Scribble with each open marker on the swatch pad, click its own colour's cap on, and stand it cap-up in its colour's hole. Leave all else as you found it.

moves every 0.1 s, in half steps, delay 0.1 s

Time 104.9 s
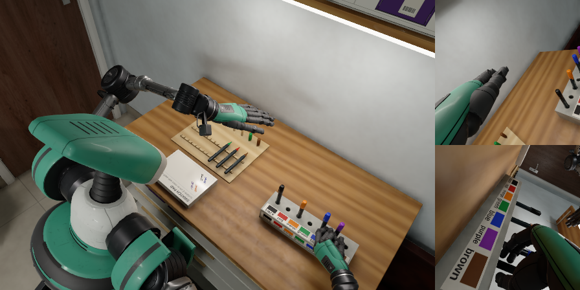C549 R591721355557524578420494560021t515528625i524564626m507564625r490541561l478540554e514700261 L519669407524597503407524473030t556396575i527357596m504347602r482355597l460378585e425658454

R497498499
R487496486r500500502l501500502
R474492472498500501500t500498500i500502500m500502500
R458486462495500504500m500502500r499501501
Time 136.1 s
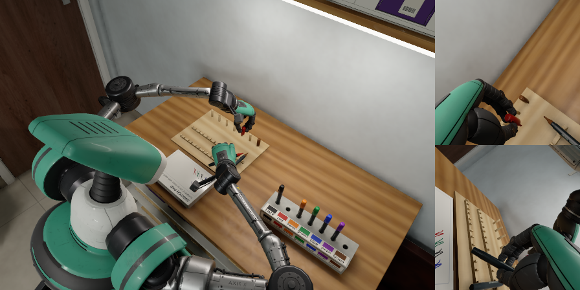C549 R511715424525582551467458584008t515534624i524557626m507556626r490543556l478542551e541682304 L527707452499600502411500454007t515465624i523441625m507445625r490458557l478458551e423673460

R555482448518476458500 L522470419498510501500
R542484454513478465500 L518474434498508501500
R536484459510480469500t500515495i499493498 L516478444499506498500
R531488463510482473500 L514480449499506498500
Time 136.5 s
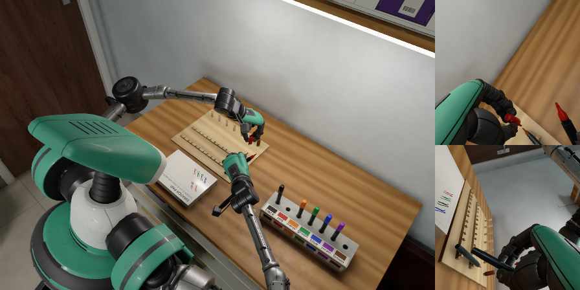C549 R523711414537566566442461572008t515534624i524557626m507556626r490543556l478542551e534682284 L532701436498600502408499460007t515465624i524441625m507445625r490458557l478458551e431670455

R528490465509484476500 L510480456500506500500
R524490467508486479500 L510482460500506500500
R523490469506486480500 L509484463500506500500
R523490469506486480500 L508484461
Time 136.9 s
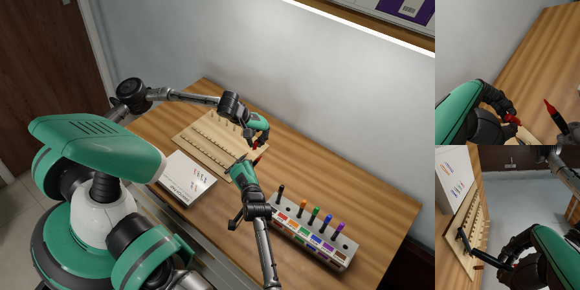C549 R528708407540555574429467562008t515534624i524557626m507557626r490543556l478542551e528684274 L535697427499600502407500464007t515465624i523441625m507445625r490458557l478458551e435668451

R527492459509482476500 L509480454499506498500e517482479
R533492447511480471500e458530458 L513474443499508498500
R536490439513478467500e456538459 L514470436500508500500
R541500432517476461500e453546460 L516468426498510501500
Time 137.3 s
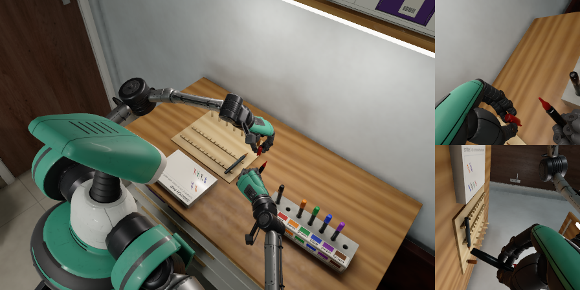C549 R535706397539543581417478551008t515534624i524557626m507557626r490543556l478542551e522688266 L537693416500600501405500468007t515465624i523441625m507445625r490458557l478458551e439665447

R549510420521472455500e446552461 L518458412497512499500
R546518423521476459500e454548473 L519456403499512498500e528462438
R535520442517484470500e468534484 L518454401499512498500e521442431
R520516467509492482500 L516462417500510500500e512446435
